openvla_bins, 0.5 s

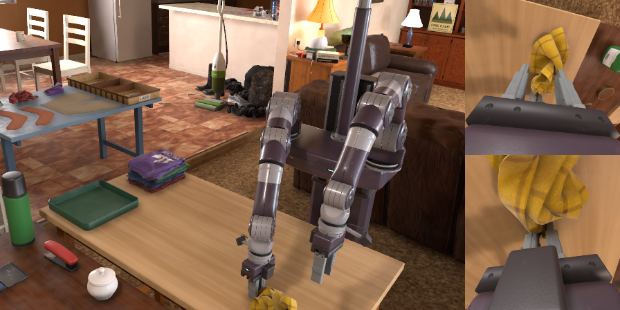R 69 406 1315, -6 92 40, -69 25 -68, 16. L 235 312 1173, -13 95 30, -60 17 -78, 47. Base. Camera 1711, 5 -91 -40

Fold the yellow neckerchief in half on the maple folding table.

128 128 128 128 128 128 24 128 128 128 128 128 128 127 128 128 128
